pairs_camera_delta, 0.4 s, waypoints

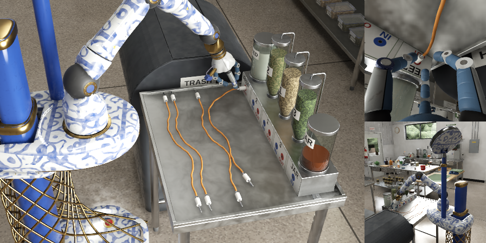R 194 -153 1972, 39 62 68, -30 -61 73, 35, tips 0 -25 147, 24 13 147, -21 12 146. Base. Camera 1205, 2 -77 -63

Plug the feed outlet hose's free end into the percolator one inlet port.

position x=-15 y=+31 z=-68 rotation rx=-0.6 ry=+12.4 rz=+10.2 grip=+1 thumb thumb_x=+0 thumb_y=-1 thumb_z=+0 index index_x=-1 index_y=+0 index_z=+0 middle middle_x=-1 middle_y=+1 middle_z=+0 | base forward=+0 left=+0 turn_left=+0.0
